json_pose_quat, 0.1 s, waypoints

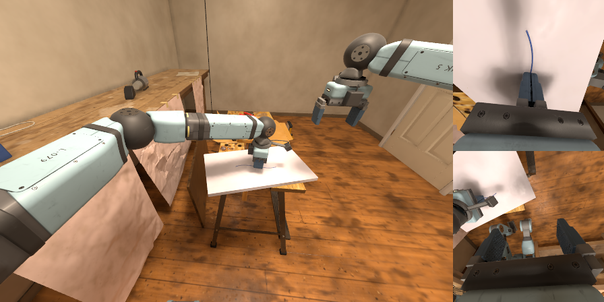R 619 -280 1030, 0 0 -100, 0 -100 0, 94. L 645 -80 808, 0 0 -100, -99 14 0, 1. Camera 154 8 1224, 81 8 -58, 9 -100 0
{"right": {"position": [0.619, -0.280, 1.030], "rotation": [0.000, -1.000, 0.000, 0.000], "gripper": 0.094}, "left": {"position": [0.645, -0.080, 0.808], "rotation": [0.000, -0.657, 0.754, 0.000], "gripper": 0.001}}

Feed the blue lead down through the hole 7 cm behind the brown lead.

{"right": {"position": [0.619, -0.281, 1.030]}, "left": {"position": [0.655, -0.079, 0.828], "rotation": [-0.021, -0.659, 0.750, -0.046], "gripper": 0.000}}
